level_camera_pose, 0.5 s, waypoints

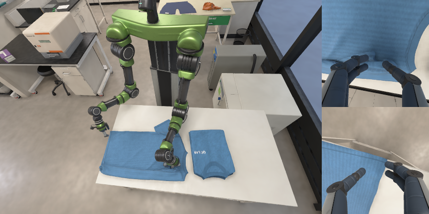R -533 1069 498, -1 100 1, -29 -2 96, 43, tips 0 -31 146, 12 29 147, -12 30 147. L -12 1095 232, -12 99 1, 99 12 -10, 31, tips 0 24 145, 12 -23 146, -12 -23 146. Base. Camera 1960, -6 83 56, 100 8 0
R367767374499600501471498596043t500500500i500500500m500500500 L497774308488599501599512490031t500500500i500500500m500500500 B500500500

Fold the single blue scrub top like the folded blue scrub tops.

R369769380500600500510500599043 L493777310500600500599500490030
